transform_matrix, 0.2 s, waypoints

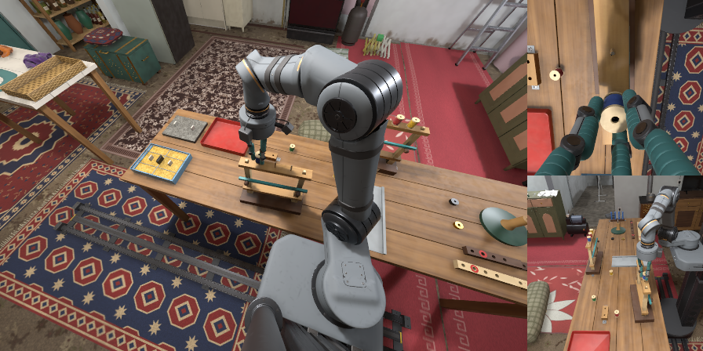R 376 332 327, -1 -1 -100, -69 -72 2, 27. Base. Camera 5 191 854, 49 17 -86, 32 -95 0
matrix: 0.722 -0.691 -0.013 0.376 -0.691 -0.722 -0.009 0.332 -0.004 0.016 -1.000 0.327; gripper: 0.027
base: 0.000 0.000 0.000

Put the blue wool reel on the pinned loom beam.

matrix: 0.723 -0.691 -0.012 0.376 -0.691 -0.723 -0.007 0.332 -0.004 0.013 -1.000 0.313; gripper: 0.019
